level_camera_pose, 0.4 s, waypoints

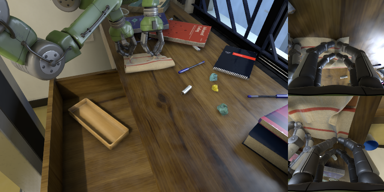R -69 430 746, 19 93 31, -94 26 -22, 0, tips 18 -4 148, 18 11 148, -18 5 149, -18 -6 148. L 40 435 740, 7 97 -25, 98 -1 22, 4, tips 18 9 147, 18 -11 146, -18 -9 147, -18 8 147. Base. Camera 1256, 0 69 72, 100 0 0
R483607436519593531406526478000t500500500i500500500m500500500r500500500 L510609435507597475598499522004t500500500i500500500m500500500r500500500 B500500500

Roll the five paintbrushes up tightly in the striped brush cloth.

Rt500507497i500489496m500489495r500512495 L510609435507597475598499522000t500493500i500507500m500508500r500492500
